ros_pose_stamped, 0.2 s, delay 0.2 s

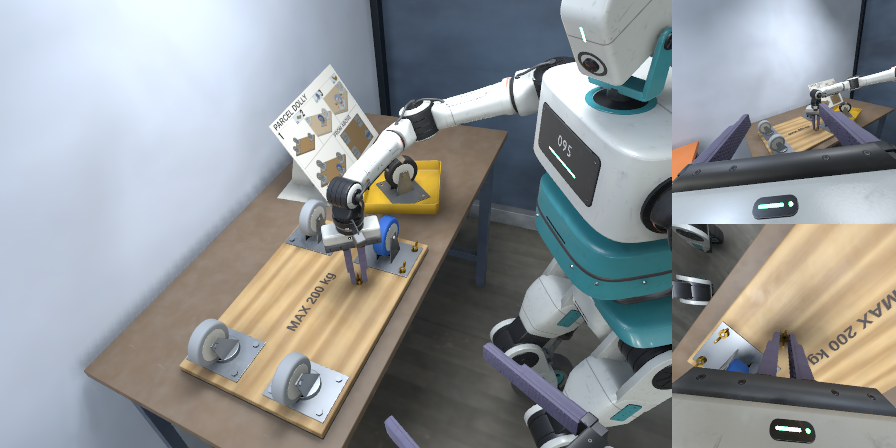R 528 -153 43, 0 0 -100, 100 2 0, 16. L 461 406 427, 46 -89 -7, -89 -46 3, 128. Base. Camera 536 686 919, 2 -77 -64, -98 10 -15
right_pose: {position: {x: 0.5282, y: -0.1525, z: 0.0433}, orientation: {x: 0.698, y: 0.716, z: -0.001, w: 0.001}}
right_gripper: {position: 0.0160}
left_pose: {position: {x: 0.4605, y: 0.4060, z: 0.4266}, orientation: {x: 0.631, y: -0.370, z: 0.577, w: 0.363}}
left_gripper: {position: 0.1280}
base: {forward: 0.0000, left: 0.0000, turn_left: 0.000}

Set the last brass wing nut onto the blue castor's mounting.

right_pose: {position: {x: 0.5283, y: -0.1525, z: 0.0434}, orientation: {x: 0.697, y: 0.717, z: -0.001, w: 0.001}}
right_gripper: {position: 0.0000}
